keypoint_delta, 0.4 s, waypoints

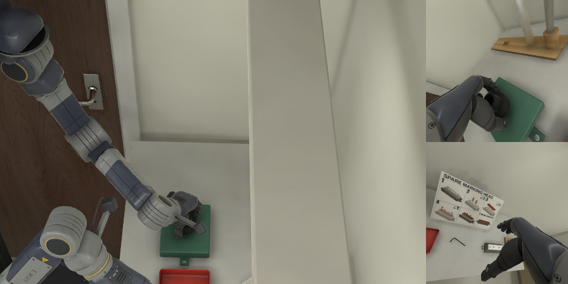R -119 1263 579, 0 100 0, 91 0 -42, 96, tips 15 -12 123, 21 106 124, 4 106 125, -13 107 122, -28 104 102. L -31 1613 968, 1 100 0, -45 1 -89, 62, tips 15 -8 124, 24 -85 125, 6 -85 125, -10 -40 66, -22 -39 59. Base. Camera 1664, 2 79 61, 100 -2 0

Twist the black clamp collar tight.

R499500500500499500500499500 L500499498515501499478501503t500500500i501500500m500499500r500500499l501500500 B500500500
